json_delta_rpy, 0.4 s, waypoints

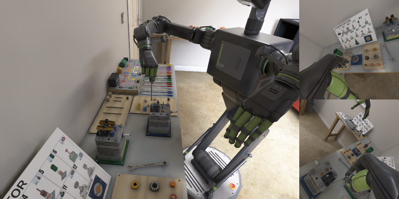R 454 -118 270, 4 8 -100, 12 99 9, 0, tips 16 38 124, 17 54 125, 7 45 62, -10 42 56, -22 42 51. L 405 344 339, 0 0 -100, -100 0 0, 96, tips 15 12 123, 21 -106 124, 4 -106 125, -13 -107 122, -28 -104 102. Base. Camera 780 530 652, -36 -74 -56, -90 43 2

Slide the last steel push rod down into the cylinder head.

{"right": {"position": {"x": -4.7, "y": 10.7, "z": -20.4}, "rotation": {"roll": -0.1, "pitch": 0.1, "yaw": 4.5}, "thumb": {"thumb_x": 1.4, "thumb_y": 10.0, "thumb_z": -3.1}, "index": {"index_x": 1.5, "index_y": -9.9, "index_z": -3.7}, "middle": {"middle_x": 0.0, "middle_y": 0.0, "middle_z": -0.2}, "ring": {"ring_x": -0.1, "ring_y": 0.3, "ring_z": -0.1}, "little": {"little_x": 0.4, "little_y": 0.0, "little_z": -0.1}}, "left": {"position": {"x": -0.2, "y": -0.1, "z": 0.2}}}
